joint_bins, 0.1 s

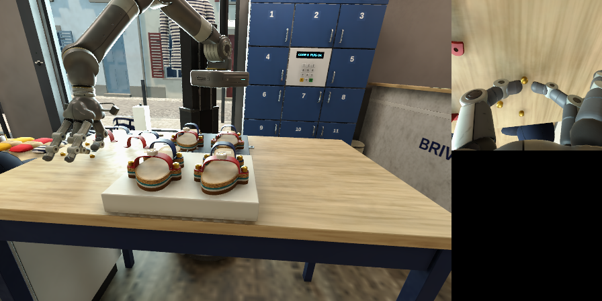R joints 84 59 3 77 -8 43 -48, 169 -676 22, 9 -10 -99, 66 -74 14, 15, tips 0 -20 158, 30 125 157, 0 18 160, -30 125 157. Torso joints 853. Base. Camera 932 -823 284, -65 67 -36, 71 70 3

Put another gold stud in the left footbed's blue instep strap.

128 130 128 127 128 127 128 26 128 128 128 128 128 128 128 128 128 128 128 128 128 128 128 128
